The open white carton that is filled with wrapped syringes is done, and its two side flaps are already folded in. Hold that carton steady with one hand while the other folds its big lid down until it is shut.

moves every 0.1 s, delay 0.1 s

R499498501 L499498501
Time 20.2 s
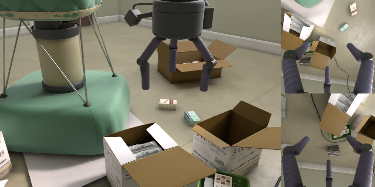C526 R513545355500600500507500600102e477405368 L537535456500600500508500600102e512401497

L499499501
R500499501 L500500501
R500500500
L500500500
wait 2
R496504510500498500494 L499499501500500500489
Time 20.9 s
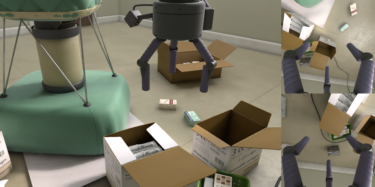C526 R513546355500600500507500600102e477406368 L537536456500600500508500600102e512401497

R493512521500495500483 L499499501500500500477
R489522536500492500500
R487529546500489500486 L499498501500500500466
R485534553500488500500
R484536557500487499485 L500498500500500500481
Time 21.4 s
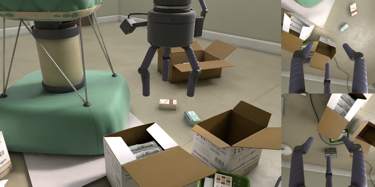C526 R511551363500600500501500600078e479409369 L537536456500600500508500600076e512401497

R484537559500487499500
R483537559500486499485 L500499500500500500485
R483537559500486499500
R483538559500486500485 L499498501500500499484
R484537558500486500500 L499498501
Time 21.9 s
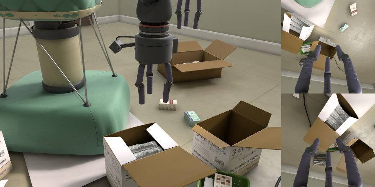C526 R505567385500600500483500598052e482421377 L537536456499600501508500600045e512401497

R483538558500486500486 L499498501499500500484
R483539557500487499500e504544531
R484541555499487499490e503544533 L499499501500500500485
R485546550500489499500 L500499501500500500500
R487550543500490500500 L500498500500500500485
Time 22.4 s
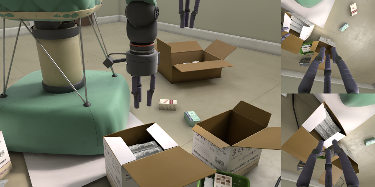C526 R498583407500600500465500594024e483437389 L537536456500600500507500600015e512401497

R490550531500493500500
R494545521
R497530511
R499515504500499499500
hold
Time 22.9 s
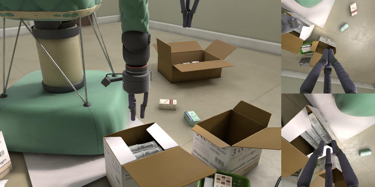C526 R495601420500600500456500590023e483456399 L537536456500600500507500600002e512401497

R500500500
L499499501
hold
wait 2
R499497501 L499497501
hold
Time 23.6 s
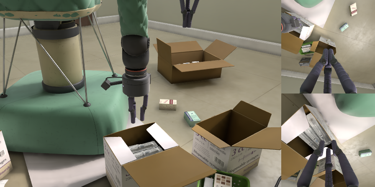C526 R495603420500600500456500590024e482458399 L537536456499600500507500600002e512401497

R499496501 L499497501
hold
hold
hold
hold
R500509500
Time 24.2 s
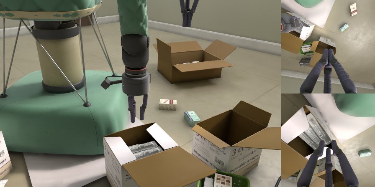C526 R495602420500600500456500590024e482457399 L536536456499600500507500600002e512401497

R500520501
R500531501
R500535501
R500532500
R499525500
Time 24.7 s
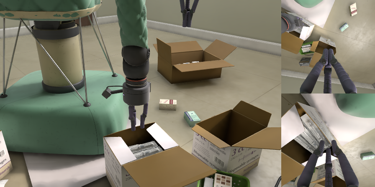C526 R495612420500600500456500590023e481465401 L536536456500600500507500600002e512401497

R499515500
hold
hold
R500498500499500500476
R500498500
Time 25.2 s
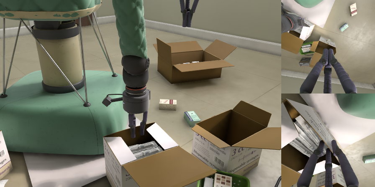C526 R495617420500600500456500590023e479472403 L536536456499600500507500600002e512401497

hold
hold
hold
hold
hold
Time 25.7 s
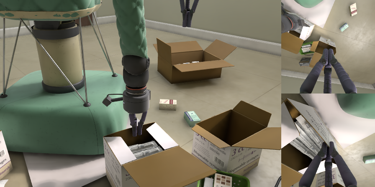C526 R495617420500600500456500590007e480472403 L536536456499600500507500600002e512401497

hold
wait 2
R500498506500497499500
R500498512500494499500
R500498519500490500500
R501497521500489500500
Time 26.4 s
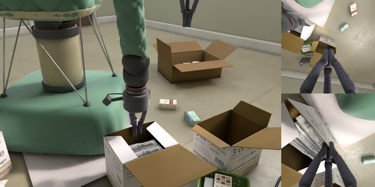C526 R495617422500600500453500588007e480472404 L536536456500600500507500600002e512401497

R501497519500489500500
R500497516500491500516
R500498510500494499500
hold
hold
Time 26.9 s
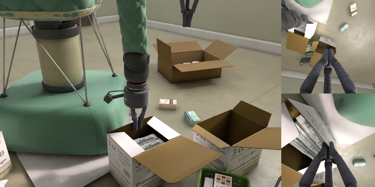C526 R495617428500600500442500582007e482472408 L536536456499600500507500600002e512401497

hold
hold
hold
hold
R500484500501500499500 L496506500498504499500
R500469500503500497500e503473486 L493516499497508497500
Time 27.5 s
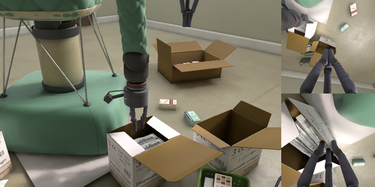C526 R495617429500600500442500581023e482472408 L536536456500600500508500600002e512401497

R501453495505500494500e498457477 L489528499494513496500
R500447490506500492494 L487536498493516495500
R500454476506500490500 L486539498491518494500
R500466463505499488490 L485540497491519494500
R499481458503499488500e453483487 L486535497492517495500
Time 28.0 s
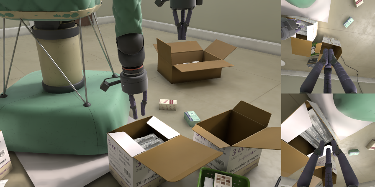C526 R496601424510599506442500581020e479458401 L533548455504600492526507596002e513408497

R498490464501499491500e455494503 L489526498494513496500
R498495473500499493500e457501520 L492518498495510497500
R498496479500499495500 L494513500496507498500
R499497480500499495500 L494511499497506498500
R499497481500499495500 L494512500497506498500
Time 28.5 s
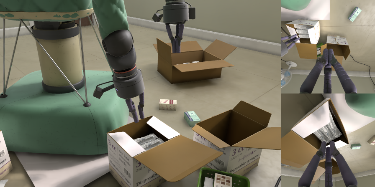C526 R496598412521597509441505580013e462454402 L529558454507598483542513590002e512418499

R499496481500500495500 L494511499497506498500
R500495479500500495497 L495513500497507498500
R500496475500499494500 L494515499496508498500
R501496471499499493500 L493517499496509497500
R501496469499499492500 L492519499495509497500
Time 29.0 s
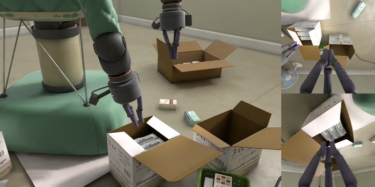C526 R495597404527596510440509580010e451456410 L527563454507597478550515585002e511423501

R501496467500499492500 L491521499495510496500
R500496458500498490500 L489529497494513496500
R500497447500498487490e489511469 L485540495492517495500
R500500439500498483500e486518464 L483551491491519494500
R501505436500497481500e486528461 L482558487491519494500
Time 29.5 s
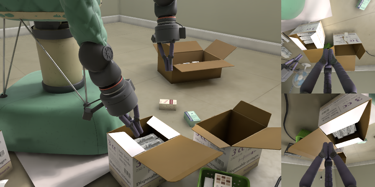C526 R496596388539591510441517579002e448458403 L523575453507595470565518574002e506435504

R501513442500497480500e486538463 L484558483493516495500
R501519449500497481500e487546468 L486556480494513496500
R501524460500498482500e488551476 L489551479496509497500
R501526468500498483500e488555487 L491546478
R501521477500498487500e491547493 L494535482498503498500
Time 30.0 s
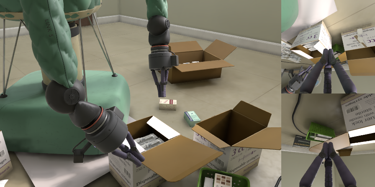C526 R497603367561578513444531577002e443472389 L517598446505592460579520558002e498460503

R500513487 L497521488499501499500
R500505494499500496500
R500500498
hold
hold
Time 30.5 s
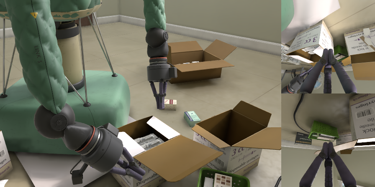C526 R497608362568572513446536576002e440484387 L516605442506591459580520556002e495470500

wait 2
R505503502e504506500 L498505499
R510509503e507511501 L497511498
R516515505e511518502 L494517497
R519517505e512522505 L493518495e488522495
R518515506 L491513494
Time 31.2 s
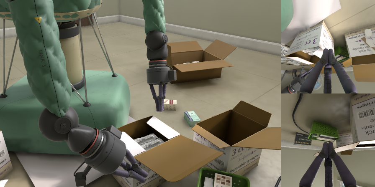C526 R499611363568572514446536576002e441487387 L516608441506591459580520556002e495473499

R514509507 L490507494
R507494507501500501500
R501479507503500502500 L495499498
R494466510505500503500
R489459515508500504500
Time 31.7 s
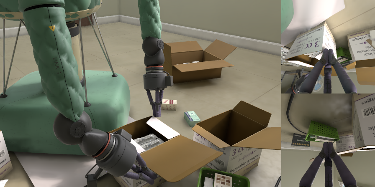C526 R504613365567573514446535576002e445489388 L513612439506591459580520557002e491478497

R488455521510499505500 L498499499
R489454524511499506500
R488458530511499507500
R484467536510499508500
R483475541507500510500
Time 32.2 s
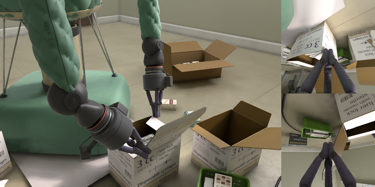C526 R500598372562575522444522580002e446467377 L512612439506591459580520556002e491478497

R485482543504501513510 L499498500
R490487541500501515504
R493492539497501517507
R496497536495501518500
R498500533494501518517 L499498500
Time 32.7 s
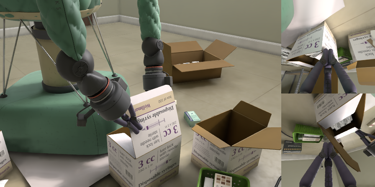C526 R495591388549584525443509581002e450454377 L512612439506591459580520557002e491478497

R500502529494501518500
R502504527493501517529 L499499500
R505506525492500517500
R507509523492500517540 L498499500
R510513521491500516530
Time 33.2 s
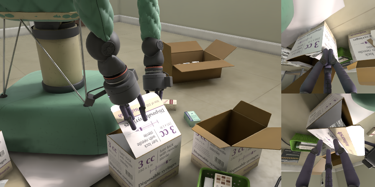C526 R495592399528595517442502582040e459449388 L512612438506591459580520556002e490478497

R512518519491500515540 Le494504500
R512523517491500513525 L499498499
R512528514491500512500
R509529512493500510500
R506529511494500507500e518533517
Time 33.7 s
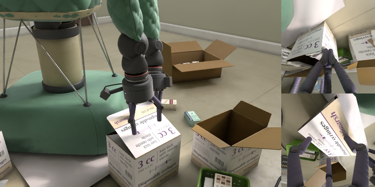C526 R500600406508600506442500582092e470456399 L512612438506591459580520556002e489478497

R503526508496500505500e511528513 L499499500
R501523506e506527510
R500516503e502520507
Re500512504
R500502501
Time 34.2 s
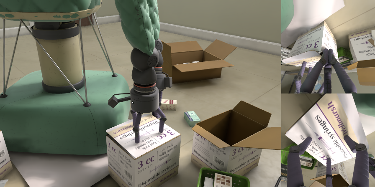C526 R501611410500600501442500582092e475467405 L512613438506591459580520556002e489479497

hold
hold
L506486505500500500510
R500499500500501500500 L513473510500500500540
R498499495500503500500 L520456515500500499540
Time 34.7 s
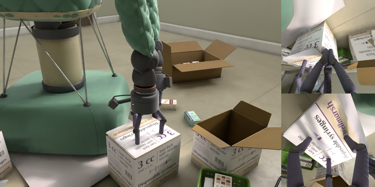C526 R501612410500600500442500582092e474468405 L512612438506591459580520556002e489478497

R497499490500506500500 L522445516500500500540
R494499483500510500500 L521437516500500500540
R493499478500513500500 L520434516500500500540
R493499478500513500500 L516440514500500500540
R494499481500511500500 L513451511500501500540
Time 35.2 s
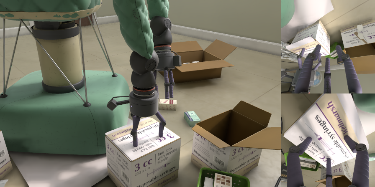C526 R500612406500600500449500586092e473468403 L521593444506591459580520557054e497459502

R495499487500508500500 L508468507500501501530
L504482504
hold
hold
hold
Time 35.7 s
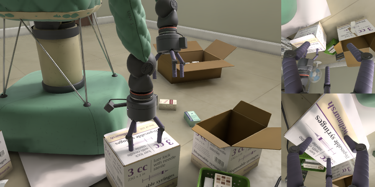C526 R499612401500600500459500591092e472468400 L524580447506591460580520556102e502446505

hold
R499486500
R499471500500500500503
R500453500
R500442500500500500508
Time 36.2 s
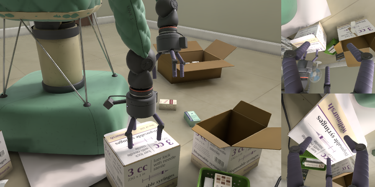C526 R499608400500600500459500591092e472465399 L524580447505591460580520556102e502446505

R500437501
R500437501500500500509
R499444502
R499454502
R499470502
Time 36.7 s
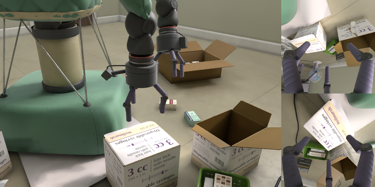C526 R499585400501600500459500591102e471443397 L524580447505591459580520556102e502446505

hold
hold
hold
hold
hold
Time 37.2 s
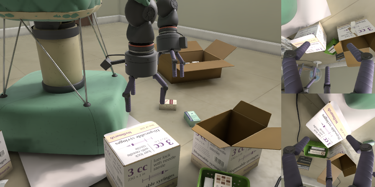C526 R499580401500600500459500591102e471436397 L524580447505591460580520556102e502446505

hold
hold
R499498500
hold
hold
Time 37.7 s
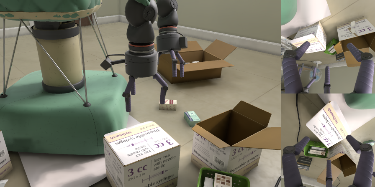C526 R499580401500600500459500591102e471436397 L524580447505591460580520556102e502446505

done
